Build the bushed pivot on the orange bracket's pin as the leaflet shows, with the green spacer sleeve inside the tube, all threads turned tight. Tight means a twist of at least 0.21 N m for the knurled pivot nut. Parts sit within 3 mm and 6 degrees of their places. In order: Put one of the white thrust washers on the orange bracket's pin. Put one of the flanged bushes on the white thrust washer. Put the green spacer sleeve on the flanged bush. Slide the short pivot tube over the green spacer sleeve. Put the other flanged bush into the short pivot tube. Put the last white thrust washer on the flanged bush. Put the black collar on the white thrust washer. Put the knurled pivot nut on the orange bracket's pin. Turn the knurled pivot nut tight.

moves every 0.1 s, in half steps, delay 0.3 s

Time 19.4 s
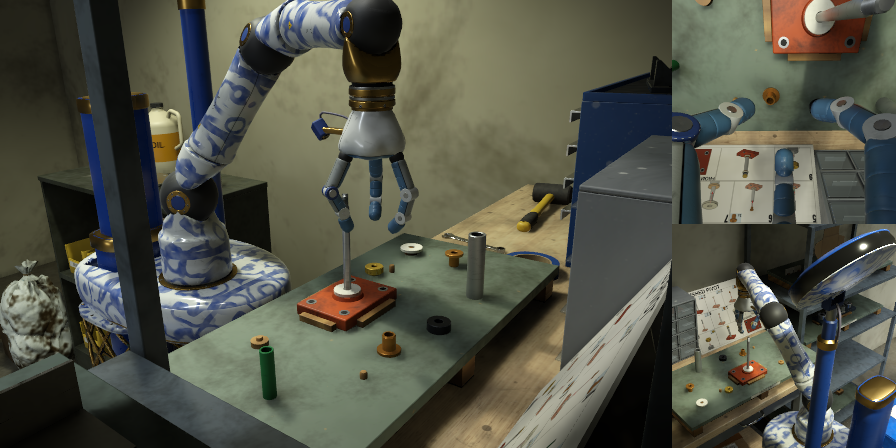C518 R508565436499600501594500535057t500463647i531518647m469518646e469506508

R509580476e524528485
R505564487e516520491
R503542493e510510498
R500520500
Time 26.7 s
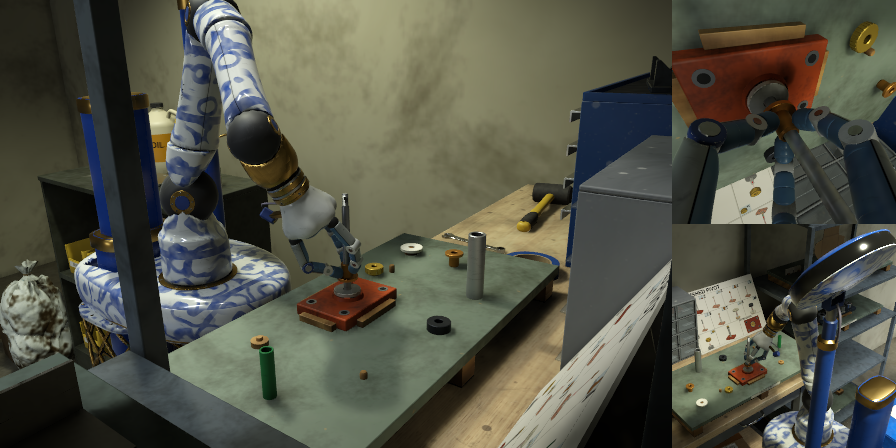C518 R497591461548586518580449530015t500487644i514509647m486508646e445494515

hold
hold
Rt500502499i494497497m506497497
Rt500500499i499500500m500499500
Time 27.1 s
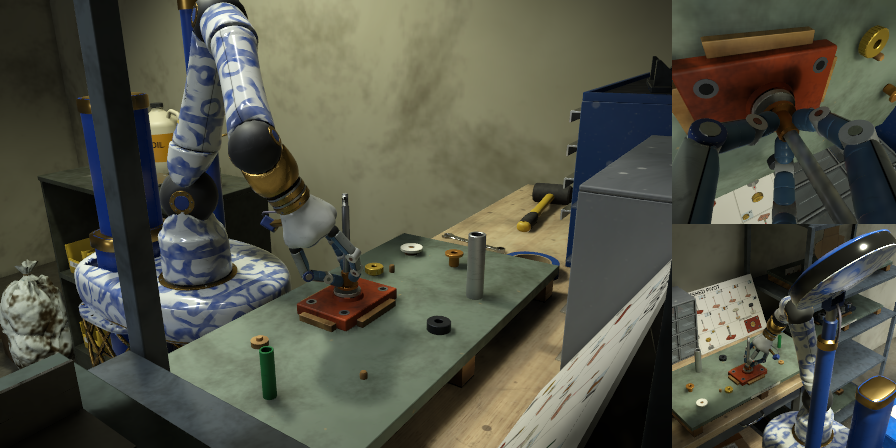C518 R497593461548586518580449530015t500487645i514509647m486509646e448495515

Rt500499500i501500500m499500500
R500500500t500498501i501501500m498501500
Rt500498500i502501499m498501499
Rt500497500i502501499m498501499
Rt500490501i508504500m493504500
Rt500488501i509505500m492505500
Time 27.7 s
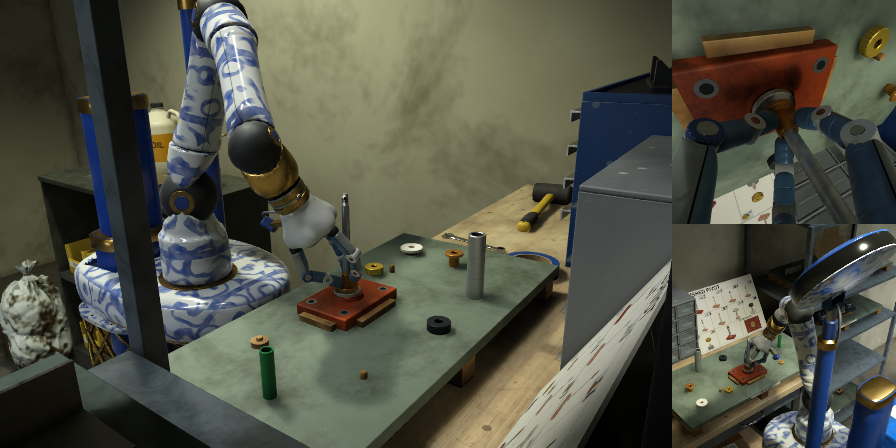C518 R497593461548586518580449530019t500485645i516510647m484510647e448495515

Rt500490501i507504500m493504501
Rt500494501
hold
hold
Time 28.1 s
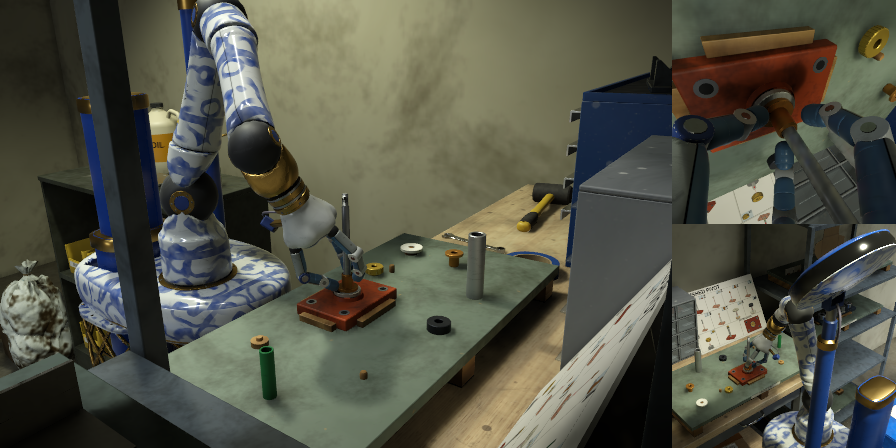C518 R497593461548586518580449530036t500475646i523514647m478513646e448495515

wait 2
R491494496
R478484490
R464472481498500502500
R449462467497500507500
R447458449496500513500
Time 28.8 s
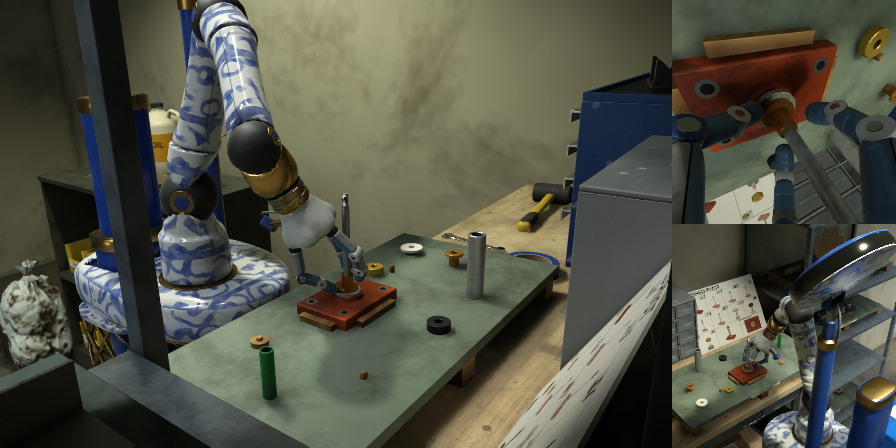C518 R497593460548586518580449530042t500471646i525515647m476515647e447495515

R453458430494500522500e536510487
R465462415491500526500e567522478
R473466407489500529500
R475472405490500531500
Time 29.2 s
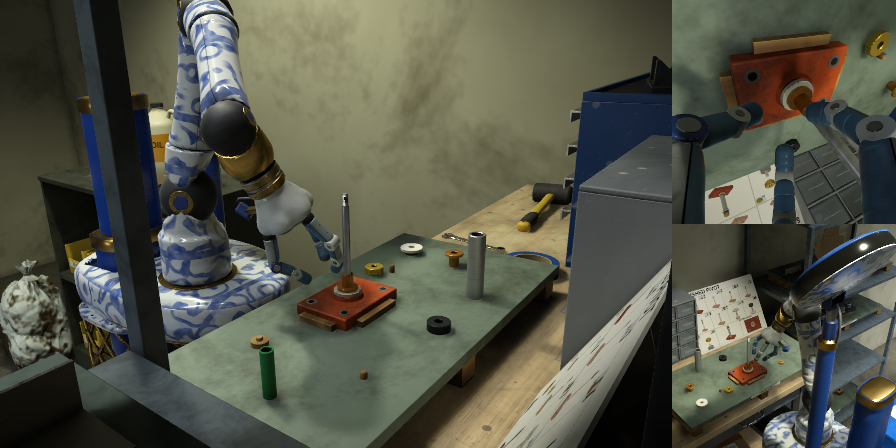C518 R487585453544588516583453531042t500471646i525515647m476515647e442493514

R478478402488500531500
R484484401488500531500
R484488399489500529500e556556432
R487500403490500522500e544558426
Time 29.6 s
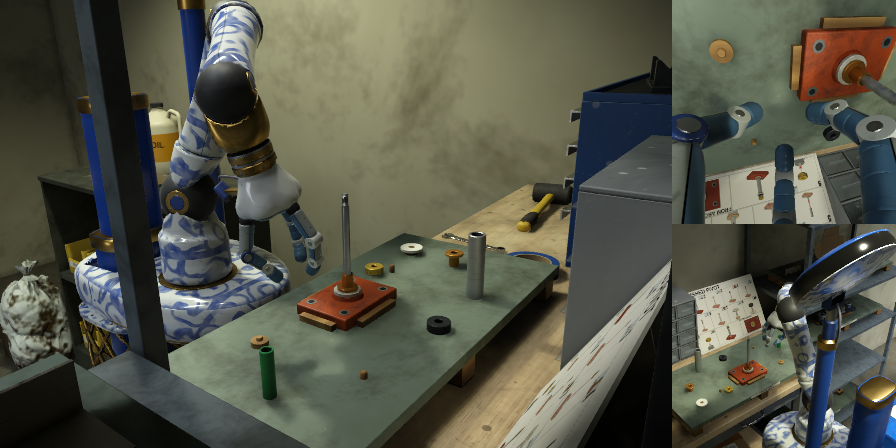C518 R479577434525596510590473534042t500471646i525515647m475515647e457499507

R490516408491500516500e528556427
R492528428494500511500
R495534456
R498528480
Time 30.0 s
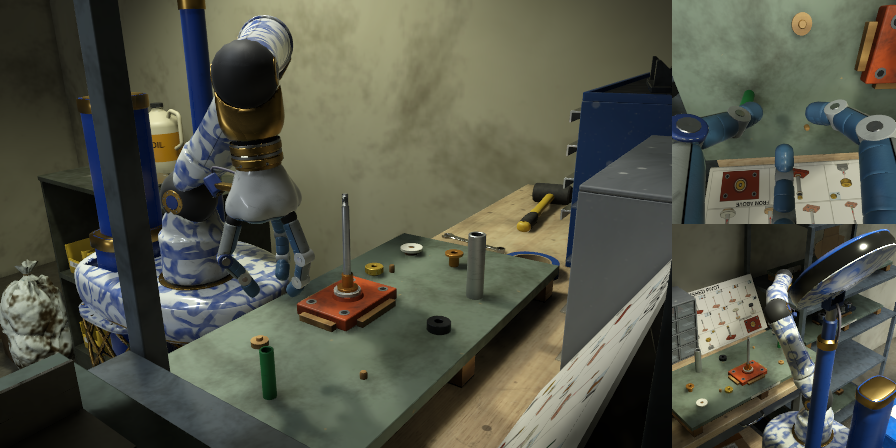C518 R475575412505600503594495535042t500471646i525515647m475515647e468511492

hold
hold
R500500500
hold
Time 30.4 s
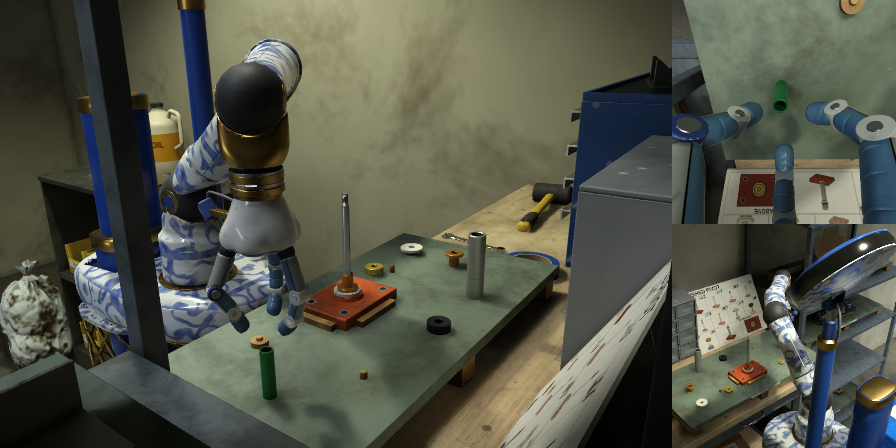C518 R474580402500600501594500535042t500471646i525515647m475515647e470518483

hold
R500512500t500502500i498498500m502498500
R498522500t500505500i496497500m504497500
R498530500m504497500
R498532498t500501500i499500500m501499500
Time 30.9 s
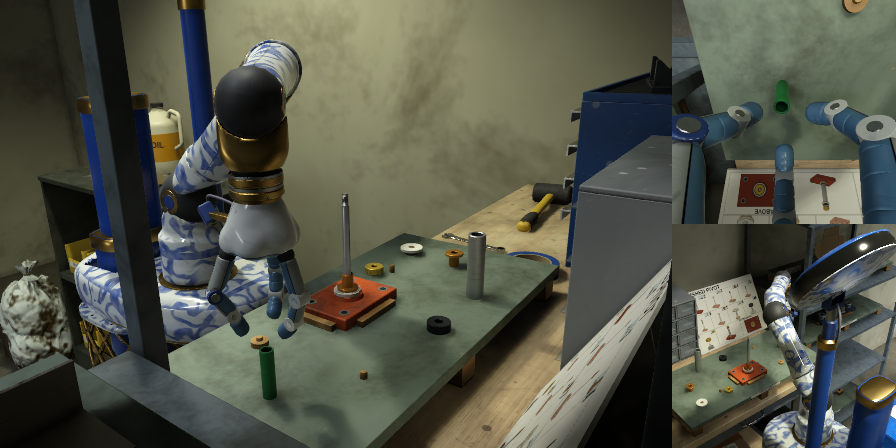C518 R474581402500600500594500535042t500471646i525515647m475515647e470518483

R498532500t500503499i495497498m506497498
R500526500t500502500i498499500m501500500
R500522500t500503499i497498499m504498499
R500518500t500505499i494496498m506496498e510508500
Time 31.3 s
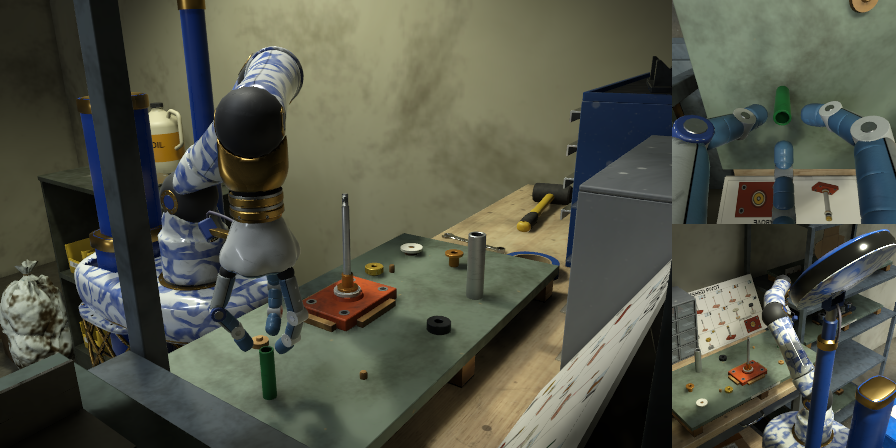C518 R473587402500600500594500535033t500475646i522512647m479512647e471519483

R498512500t500500501i501500501m499501501
Ri502501501
R500500500t500497501
Rm498501500
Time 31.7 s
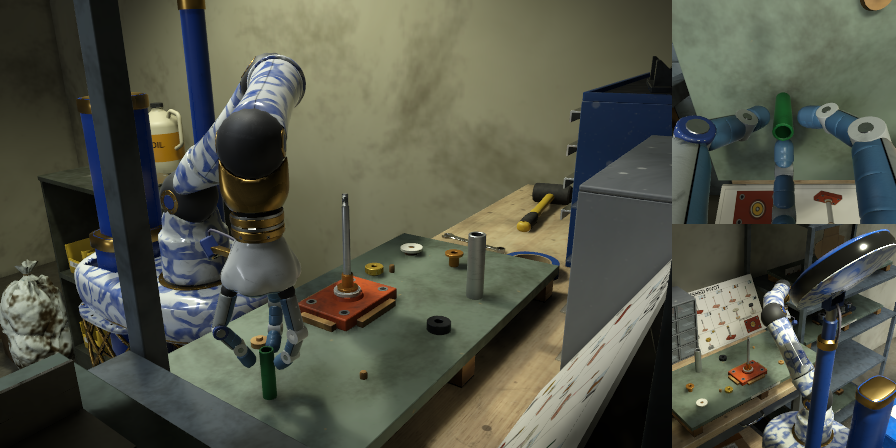C518 R473592402500600500594500535025t500479646i518510645m483510646e473520482

Rt500503500i498499500m503498500
Rt500505500i496498500m505497500
Rt500505500
Rt500505500i496498500m505497500
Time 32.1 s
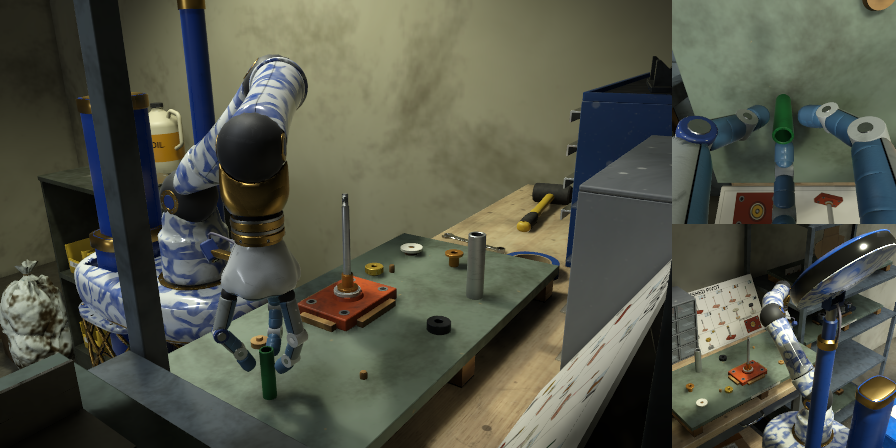C518 R473593402500600500594500535029t500477647i520511646m481512647e473521482

Rt500505500i496498500m504497500
Ri496498500
Rt500502499i497499499m504498498
Rt500506497i493496496m509495495
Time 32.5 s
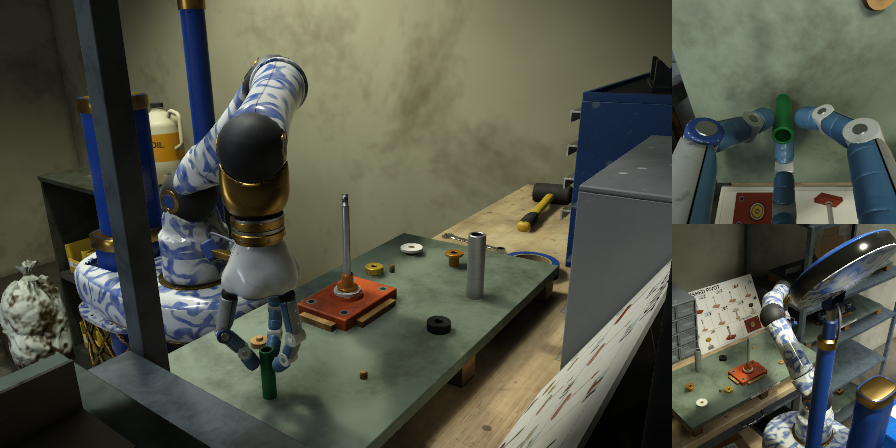C518 R473593402500600500594500535019t500483647i516509646m485509647e473520482

R500496500t500509495i489494493m512493492
R500480500t500508496i490494494m511494494
R500458502t500509495i489494494m512493493
R504434509i488494494
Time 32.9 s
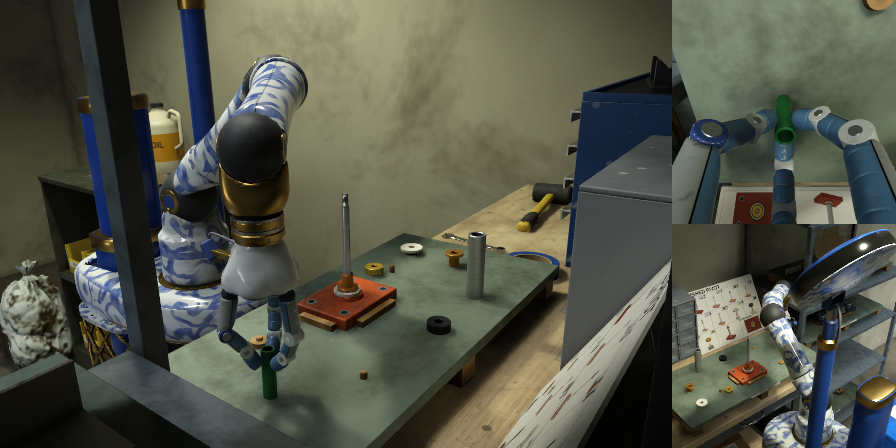C518 R473593402500600500594500535014t500485647i514508646m488507647e473520482

R508418519
R516412538m513493493e491470536
R522416557e494466550
R530420569e492462561
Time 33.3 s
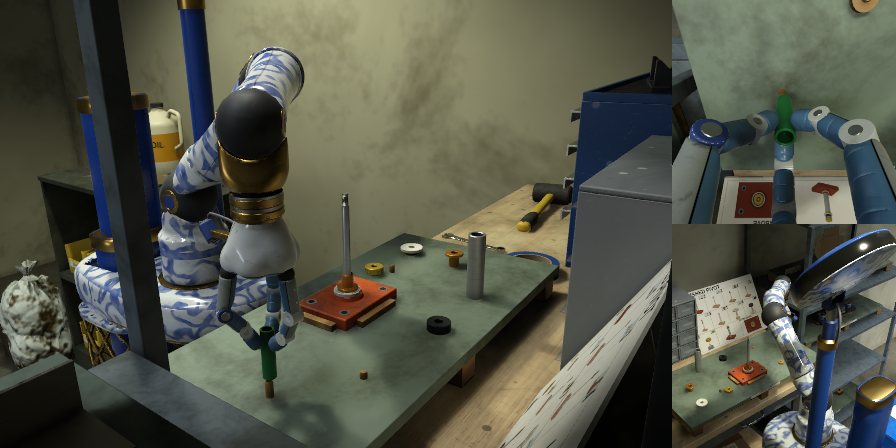C518 R473584402500600500594500535012t500486646i513507646m488507646e471518484

R531426575e488464564
R534432579e485466566
R535438583e482468565
R536442587e478472566
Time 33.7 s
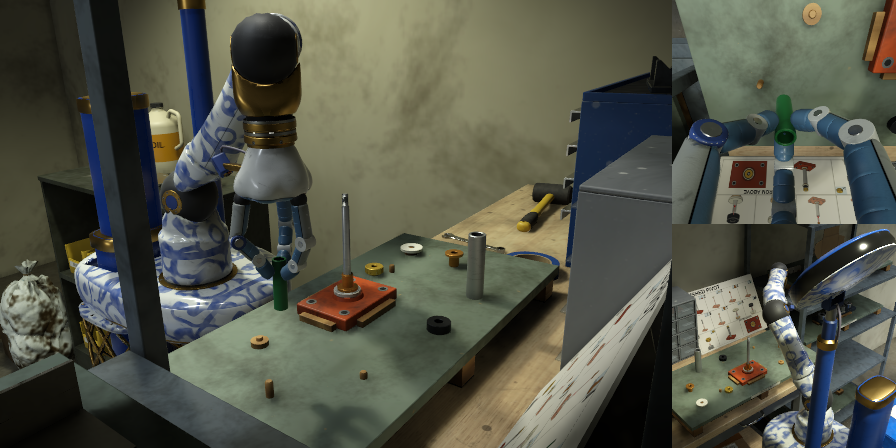C518 R478566413500600499594500535012t500486646i513507646m488507646e469510494

R538448588e476474562
R539454590e473478560
R539458594e471480559
R539468592e470484553
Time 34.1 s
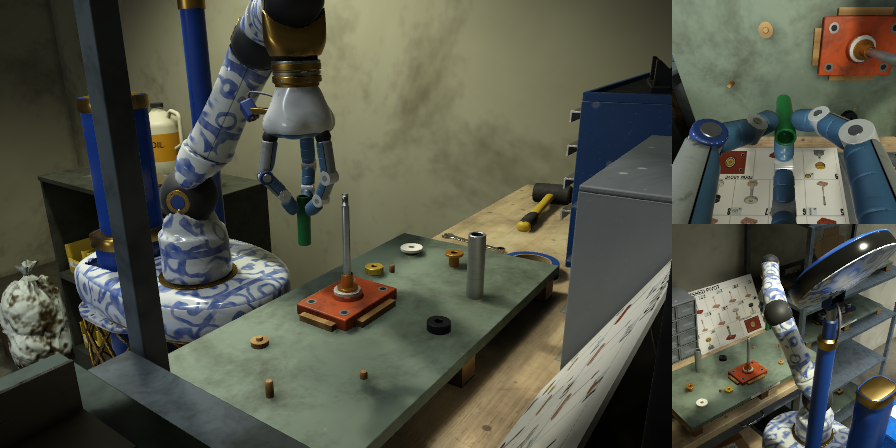C518 R485552431500600499594500535012t500486646i513507646m488507646e465503509

R538480586e471486549
R530492567500500500500e477490537
R520498549e485494526
R509500525
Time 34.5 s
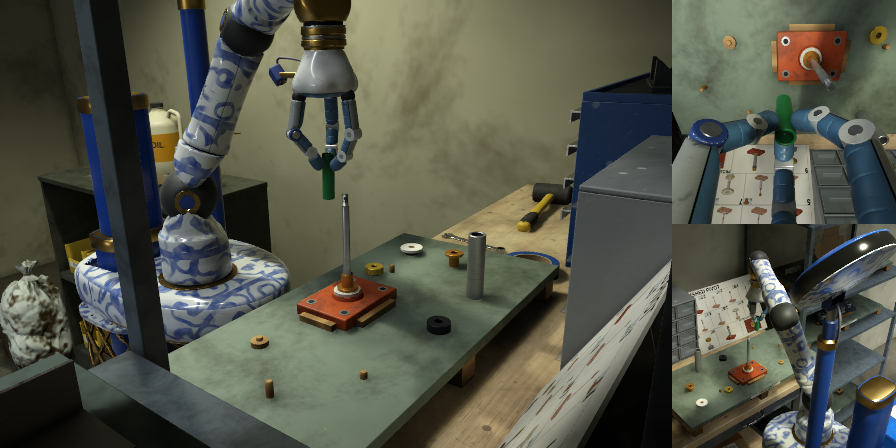C518 R494543450500600500594500535012t500486645i513507646m488507646e458498522

R504502507
hold
hold
R500510500
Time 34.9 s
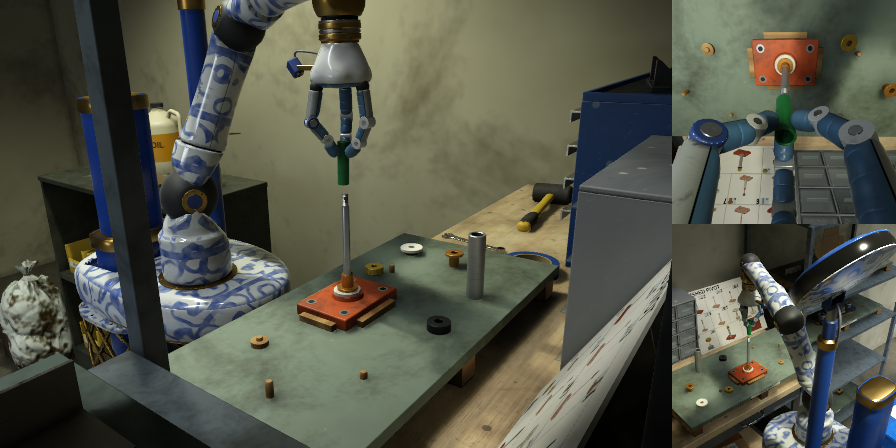C518 R498542461500600499594500535012t500486645i513507646m488507646e454496528

R502524500
R502530500
R502532500
R500542498
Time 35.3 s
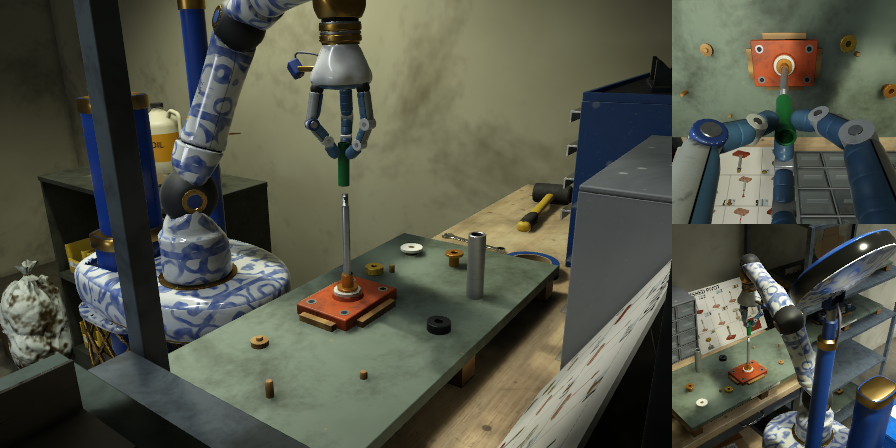C518 R499544461500600500594500535012t500486645i513507646m488507646e454496528

R500556498
R500560500e508504509
R500562500i487493493m513494493e512506510
R500562500500500500500e511506506
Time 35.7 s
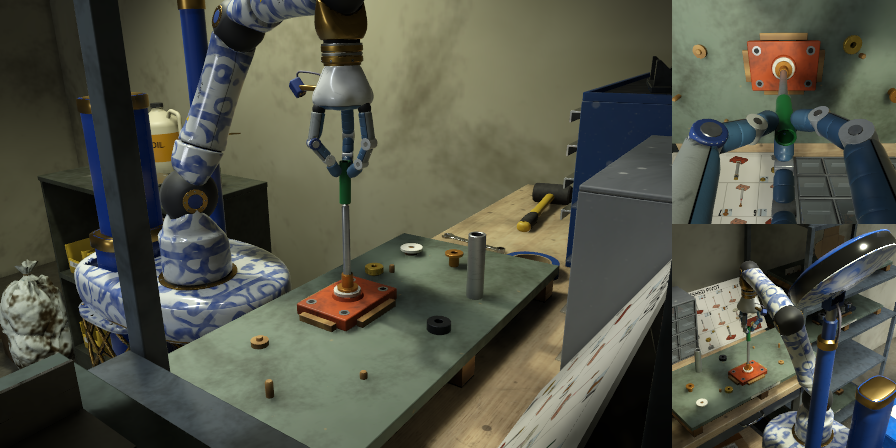C518 R499552461500600500594500535012t500486645i513507646m488507646e454496529

R500564500e511504504
R500562500e513506502
R500556500e515506501
R500544498e513506502
